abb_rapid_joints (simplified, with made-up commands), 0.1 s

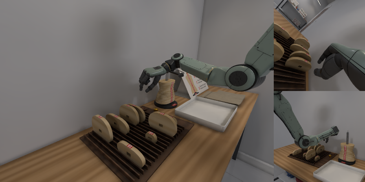R joints 25 20 84 60 -82 -87, 677 -52 189, 42 23 -88, 41 81 41, 11, tips 19 35 149, 20 78 150, 8 52 90, -13 49 80. Torso joints 741. Camera 285 552 416, 57 -76 -31, -81 -59 -2
MoveAbsJ [24.8,19.5,83.5,59.7,-82.0,-86.9], v10, fine, tool0;
g_MoveTo 11.4;
Set_thumb [19.5,34.6,148.7];
Set_index [20.5,77.8,150.3];
Set_middle [7.8,52.4,89.7];
Set_ring [-13.4,48.6,79.5];
Set_torso [741.0];

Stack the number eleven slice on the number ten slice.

MoveAbsJ [19.6,24.4,79.7,53.9,-86.7,-84.3], v300, fine, tool0;
Set_thumb [19.4,34.3,148.8];
Set_index [20.1,77.8,150.2];
Set_middle [8.2,52.0,89.8];
Set_ring [-13.4,48.3,79.3];
